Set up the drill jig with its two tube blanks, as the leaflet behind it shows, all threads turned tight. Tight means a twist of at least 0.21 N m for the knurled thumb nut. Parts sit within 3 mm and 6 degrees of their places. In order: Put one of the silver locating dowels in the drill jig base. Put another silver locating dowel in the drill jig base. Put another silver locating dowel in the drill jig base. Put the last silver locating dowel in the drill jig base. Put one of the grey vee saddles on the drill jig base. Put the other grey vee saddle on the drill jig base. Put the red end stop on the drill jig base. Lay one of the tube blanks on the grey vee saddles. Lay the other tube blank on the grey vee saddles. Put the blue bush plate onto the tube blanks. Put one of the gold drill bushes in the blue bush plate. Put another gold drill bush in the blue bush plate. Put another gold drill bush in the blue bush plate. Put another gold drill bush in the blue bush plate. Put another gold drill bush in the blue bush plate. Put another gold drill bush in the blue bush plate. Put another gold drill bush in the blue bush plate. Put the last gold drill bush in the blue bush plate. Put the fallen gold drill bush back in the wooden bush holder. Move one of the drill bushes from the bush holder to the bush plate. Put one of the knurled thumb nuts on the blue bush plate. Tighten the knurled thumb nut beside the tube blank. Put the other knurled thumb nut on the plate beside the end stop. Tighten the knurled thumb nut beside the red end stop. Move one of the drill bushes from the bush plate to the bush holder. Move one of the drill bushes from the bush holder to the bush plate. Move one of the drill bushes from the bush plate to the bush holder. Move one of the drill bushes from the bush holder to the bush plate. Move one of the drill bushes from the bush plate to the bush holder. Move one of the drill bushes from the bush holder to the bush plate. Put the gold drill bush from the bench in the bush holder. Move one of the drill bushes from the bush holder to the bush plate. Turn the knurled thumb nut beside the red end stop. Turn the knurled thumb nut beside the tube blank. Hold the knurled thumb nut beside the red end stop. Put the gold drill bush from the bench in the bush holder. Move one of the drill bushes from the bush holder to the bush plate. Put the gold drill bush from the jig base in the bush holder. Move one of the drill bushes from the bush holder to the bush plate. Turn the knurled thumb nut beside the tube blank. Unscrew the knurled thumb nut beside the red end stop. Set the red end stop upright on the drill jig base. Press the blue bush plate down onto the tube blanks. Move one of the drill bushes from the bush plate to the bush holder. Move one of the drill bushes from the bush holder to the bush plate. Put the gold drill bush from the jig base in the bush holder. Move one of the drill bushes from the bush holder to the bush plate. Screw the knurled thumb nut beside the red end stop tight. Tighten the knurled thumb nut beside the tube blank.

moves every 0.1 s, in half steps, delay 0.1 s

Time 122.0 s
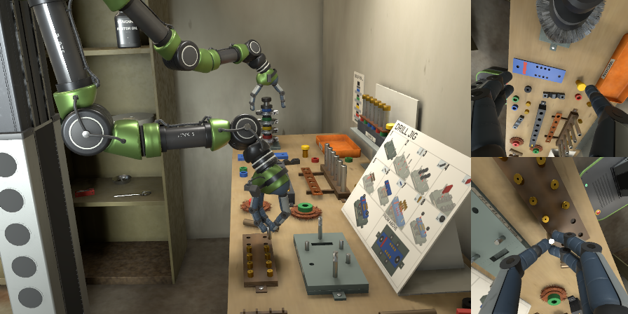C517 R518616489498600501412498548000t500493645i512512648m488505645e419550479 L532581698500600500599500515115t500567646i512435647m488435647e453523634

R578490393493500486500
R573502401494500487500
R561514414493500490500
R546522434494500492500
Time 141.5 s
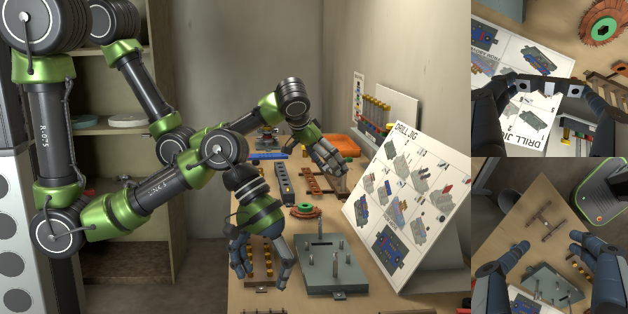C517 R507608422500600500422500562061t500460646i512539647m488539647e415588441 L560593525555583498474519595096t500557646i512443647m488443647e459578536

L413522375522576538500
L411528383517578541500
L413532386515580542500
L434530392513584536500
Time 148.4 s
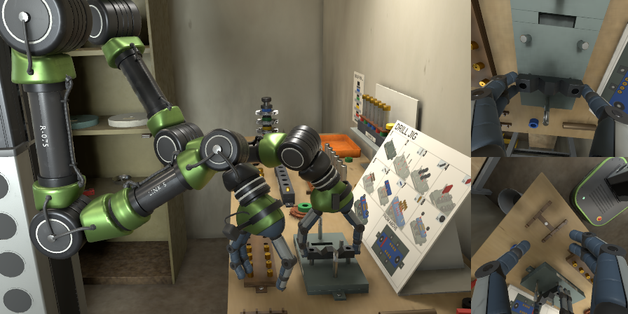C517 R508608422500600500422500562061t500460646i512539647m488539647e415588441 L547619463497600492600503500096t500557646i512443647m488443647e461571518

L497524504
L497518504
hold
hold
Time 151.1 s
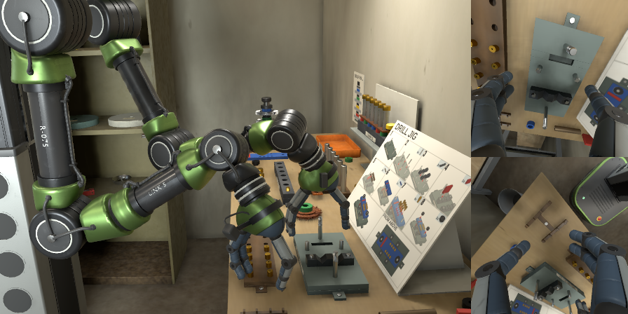C517 R507608422500600500422500562061t500460646i512539647m488539647e415588441 L542612480499600492599502516114t500566646i512435647m488435647e456577526

L455486649503464501500
L455490649503464501500
L455492649504462500500
L455494649504462500500
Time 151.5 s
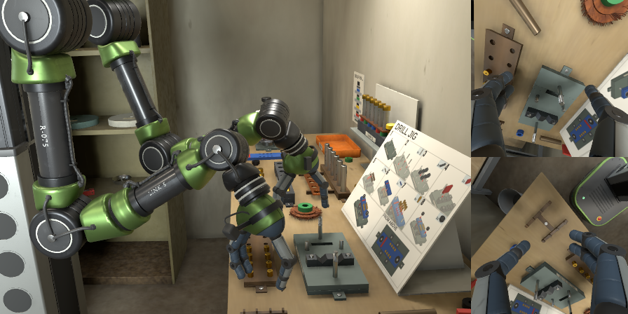C517 R507608422500600500422500562061t500460646i512539647m488539647e415588441 L536609503501600493594502535114t500566646i512435647m488435647e447582535

L457494648504462500500
L458496650503464501500
L458498650503464501500
L455500649504464503500
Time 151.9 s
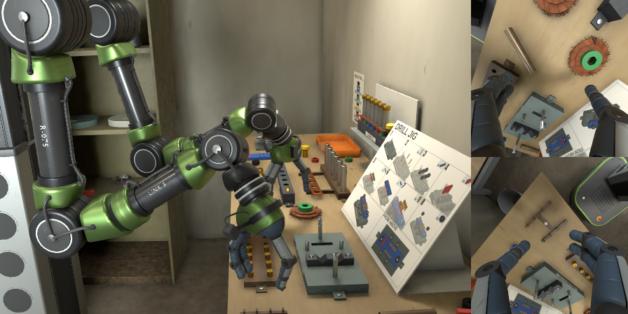C517 R507608422500600500422500562061t500460646i512539647m488539647e415588441 L530609526502600494585501553114t500566646i512435647m488435647e439585543

L455502649504464503500
L455502649504464503500
L457504648504464500500
L457506648504462500500
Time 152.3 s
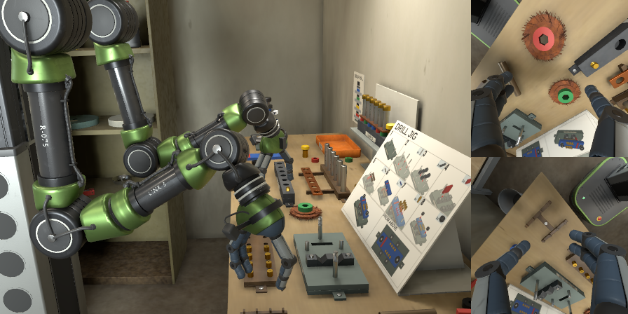C517 R507608422500600500422500562061t500460646i512539647m488539647e415588441 L524609549501600496573502568114t500566646i512435647m488435647e432587548

L456508647505462502500
L457510648504462503500
L457512648504464503500
L458516646503464501500
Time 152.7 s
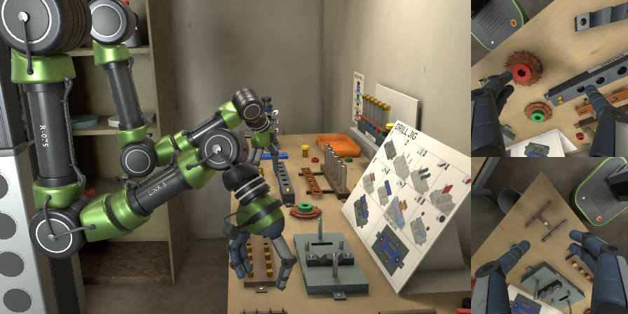C517 R507608423500600500422500562061t500460646i512539647m488539647e415588441 L518610572501600497558501581114t500566646i512435647m488435647e428588551

L458520641504464503500
L459524630504466503500
L465528614504470503500
L472530591503476501500
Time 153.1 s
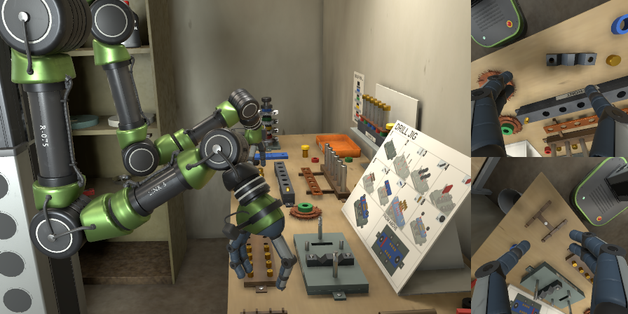C517 R507608423500600500422500562061t500460646i512539647m488539647e415588441 L512614593500600498542501591114t500566646i512435647m488435647e427588553

L482532564503482501500
L487526539
L493516519502494499500
hold
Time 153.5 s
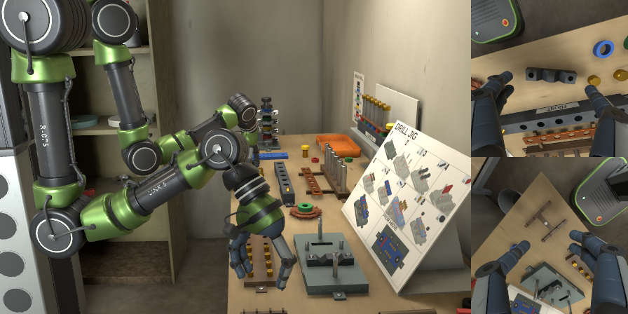C517 R507608423500600500422500562061t500460646i512539647m488539647e415588441 L509618604500600499533501594114t500566646i512435647m488435647e428588554

hold
L498500501
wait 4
L498498496
hold
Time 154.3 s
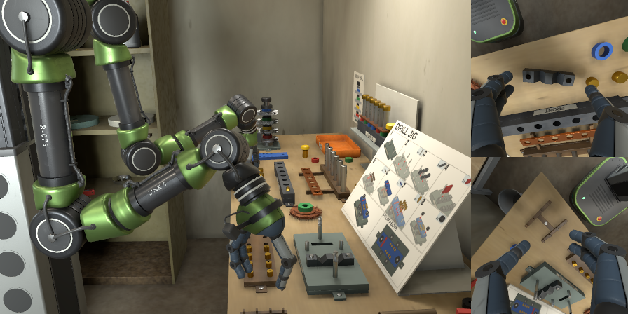C517 R507608423500600500422500562061t500460646i512539647m488539647e415588441 L509619604500600500533500594114t500566646i512435647m488435647e427588554

hold
hold
hold
L499514498
L499530498
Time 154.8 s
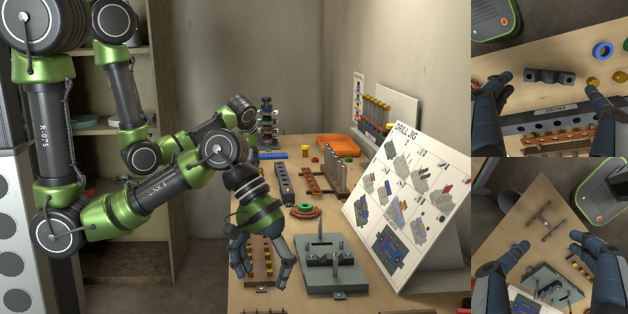C517 R507608423500600500422500562061t500460646i512539647m488539647e415588441 L509619604501600500533500594114t500566646i512435647m488435647e427588554

L499544498
L499548498
L499544498
L499534498
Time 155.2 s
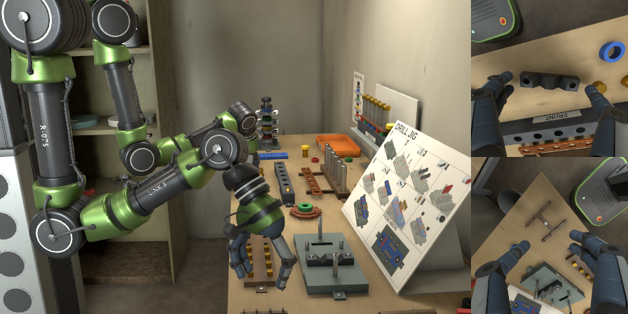C517 R507608423500600500422500562061t500460646i512539647m488539647e415588441 L510625604500600500533500594114t500566646i512435647m488435647e426588554

L497522499
hold
hold
hold
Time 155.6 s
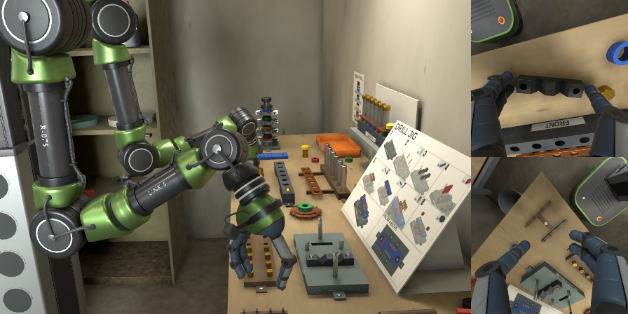C517 R507608423500600500422500562061t500460646i512539647m488539647e415588441 L510629604500600500533500594114t500566646i512435647m488435647e425588553

hold
Lt500496500i500503500m500503500
Lt500495500m500504500
Li500503500m500504500
Lt500496500i500503500m500504500
Lt500496500i500503500m500504500
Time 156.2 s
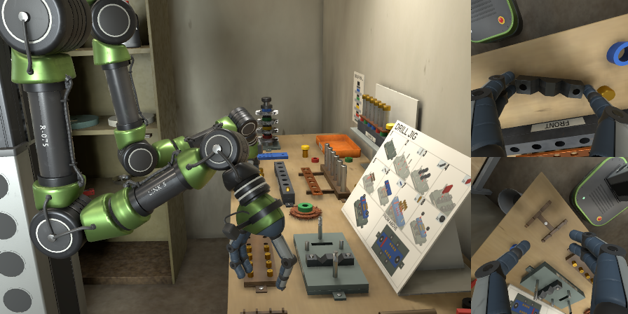C517 R507608423500600500422500562061t500460646i512539647m488539647e415588441 L509629604501600500533500594103t500560646i512440647m488441647e425588553

Lt500496500i500503500m500504500
Lt500501500i500504500m500504500
Lm500499500
Li500504500
Lt500497500i500501500m500502500
Lt500490501i500505501m500508501
Lt500484501i500510501m500512501
L499496498501502502500t500483501i500513501m500513501
L501480493t500483501i500514501m500514501
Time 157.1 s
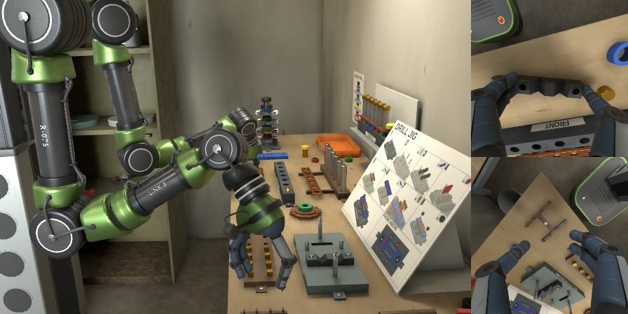C517 R507608423500600500422500562061t500460646i512539647m488539647e415588441 L509629604500600500533500594097t500558646i512443647m488443647e425588553

L504464485500506500500
L513450456499514498500
L521446424499524498500
L530446391499532498500
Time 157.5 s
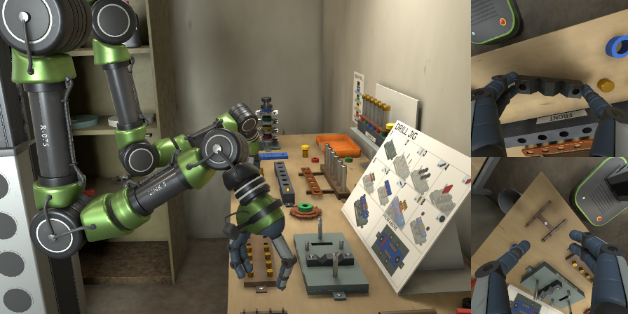C517 R508608423500600500422500562061t500460646i512539647m488539647e415588441 L511625600500600500537500593096t500557646i512444647m488444647e426588553

L537448372498536496500
L540452364498538496500
L541456361498540496500
L542460359496540497500
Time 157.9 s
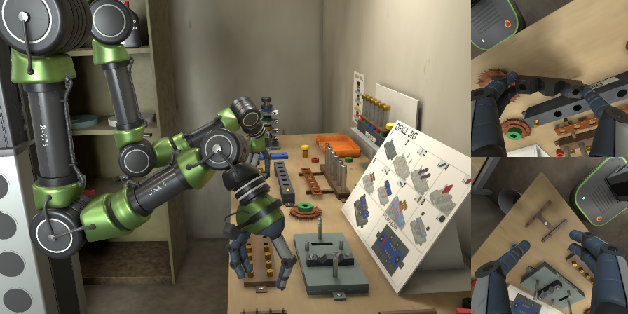C517 R507608423500600500422500562061t500460646i512539647m488539647e415588441 L516617581501600499553500585096t500557646i512444647m488444647e425588552

L542464359496540497500
L541466357496540497500
L541468357496540497500
L541468357496540497500
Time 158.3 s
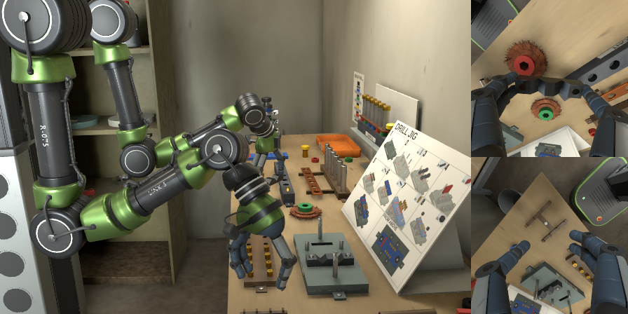C517 R508608423500600500422500562061t500460646i512539647m488539647e415588441 L523612560502600498570500571096t500557646i512444647m488444647e428588550

L541470357495540498500
L543472356495540498500
L543476356495540498500
L543478356496538497500
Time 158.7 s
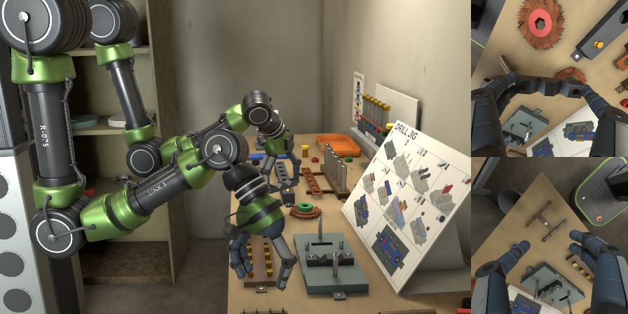C517 R508608423500600500422500562061t500460646i512539647m488539647e415588441 L529608538502600496584500555096t500557646i512444647m488444647e435587547

L543480356496538497500
L543484356496538497500
L543486356495540498500
L543492356495540498500
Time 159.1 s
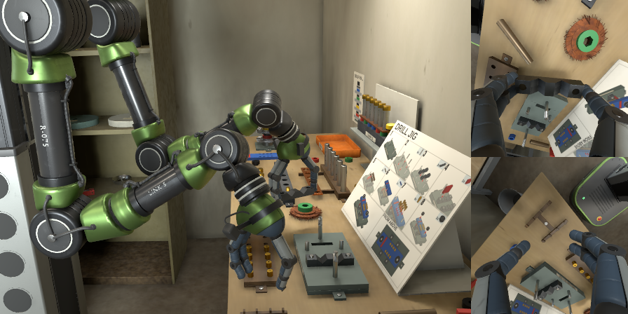C517 R508608422500600500422500562061t500460646i512539647m488539647e415588441 L536606515502600494593500537096t500557646i512444647m488444647e443584541

L543498356495540498500
L541508361495538498500
L538520369496538500500
L533534392496534500500
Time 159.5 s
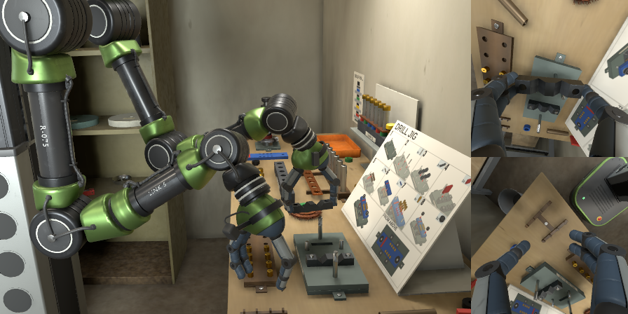C517 R508608422500600500422500562061t500460646i512539647m488539647e415588441 L543606493501600492599500516096t500557646i512444647m488444647e452580533

L524546416497528499500
L515550447496520497500
L505546473497514499500
L500530491
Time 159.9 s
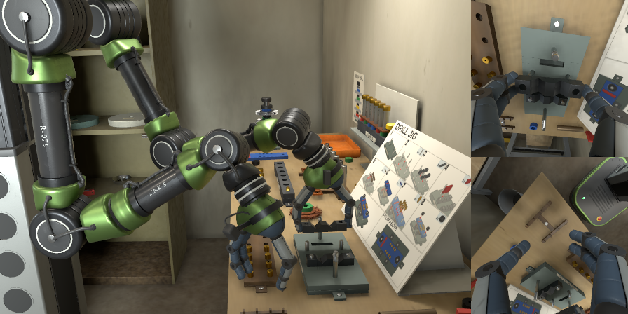C517 R508608422500600500422500562061t500460646i512539647m488539647e415588441 L547612480500600491600501502096t500557646i512444647m488444647e457577528

hold
L499504503
L499500503499500498500
hold
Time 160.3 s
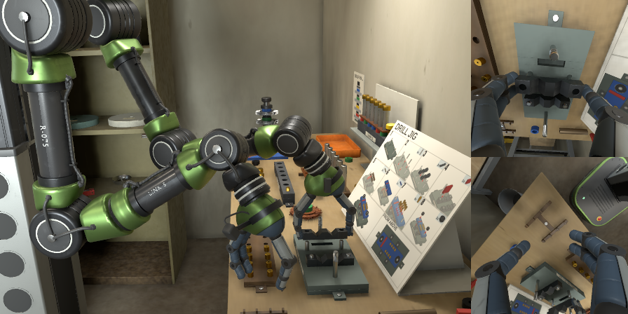C517 R507608422500600500422500562061t500460646i512539647m488539647e415588441 L547616479499599490600501499096t500557646i512444647m488444647e456577528

hold
L497500504
L495504504499498498500
L495510504
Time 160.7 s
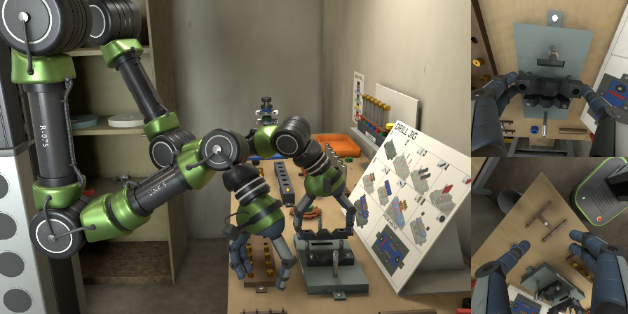C517 R507608422500600500422500562061t500460646i512539647m488539647e415588441 L547617479500599490600500499096t500557646i512444647m488444647e456577528

L497512504
L497510499
L498504496
L498500496507500501500
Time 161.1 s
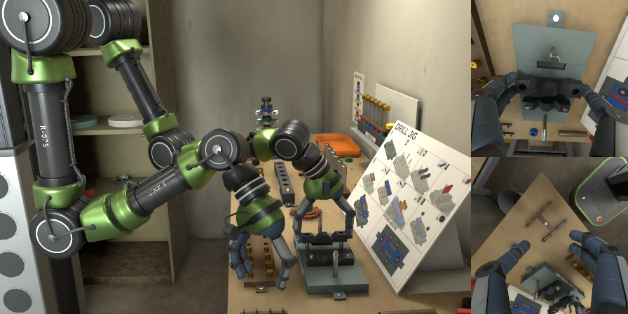C517 R507608422500600500422500562061t500460646i512539647m488539647e415588441 L547619479501599489600499500096t500557646i512444647m488444647e455578529

L498500496513500500500
L498502496518500500500
L497500499518500500500
hold
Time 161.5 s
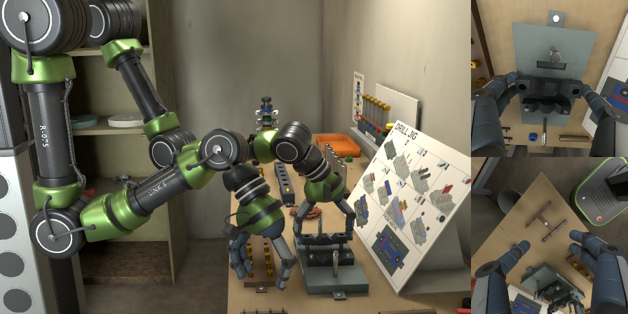C517 R507608422500600500422500562061t500460646i512539647m488539647e415588441 L547619479500600494600500500096t500557646i512444647m488444647e456577527

hold
hold
hold
hold
hold
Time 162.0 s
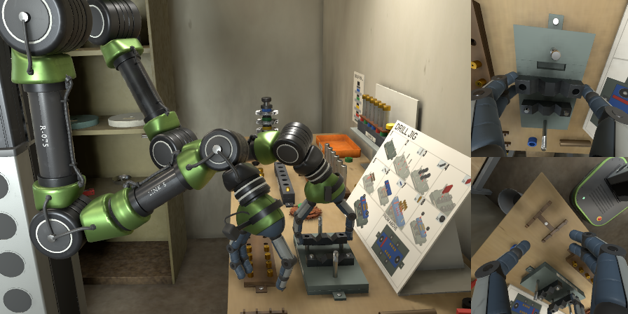C517 R507608422500600500422500562061t500460646i512539647m488539647e415588441 L547619479500600500600500500096t500557646i512444647m488444647e457576525

hold
L499498503
hold
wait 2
L496506502
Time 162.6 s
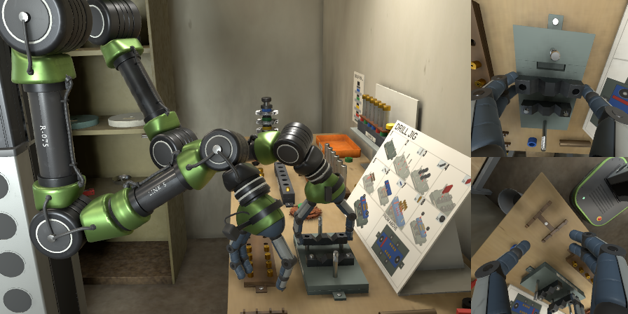C517 R507608422500600500422500562061t500460646i512539647m488539647e415588441 L547619479500600500600500500096t500557646i512444647m488444647e457576525

L496514502
L496522502
L498522501
L499516503
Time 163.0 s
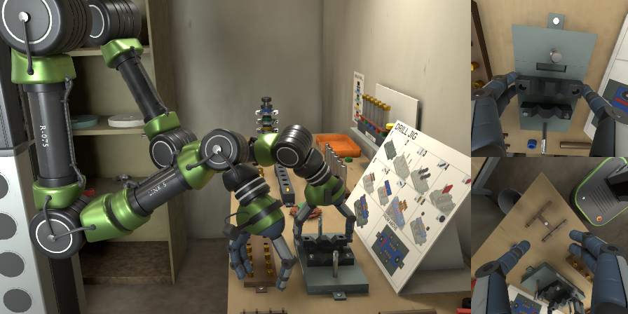C517 R507608422500600500422500562061t500460646i512539647m488539647e415588441 L547621479500600500600500500096t500557646i512444647m488444647e457576526

L499508503
hold
hold
hold
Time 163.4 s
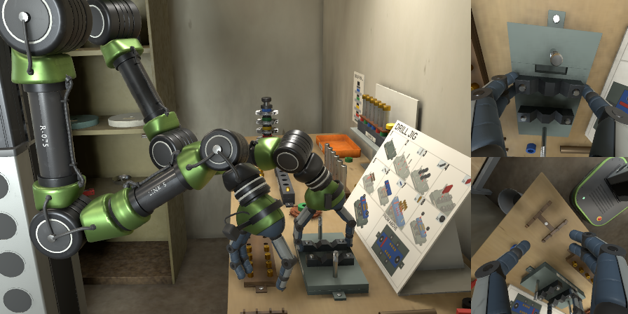C517 R507608422500600500422500562061t500460646i512539647m488539647e415588441 L547624479500600500600500500096t500557646i512444647m488444647e457576526

R522500499500498500500 L498500501t500488501i500510501m500511501
R547502498500494500500 Lt500496500i500504500m500504500
R583504494500490500500 Lt500501500i500499500m500499500
R611506492500488500500 L498494501t500502500i500498500m500498500
R631506491500486500500 L497476504t500503500i500497500m500497500
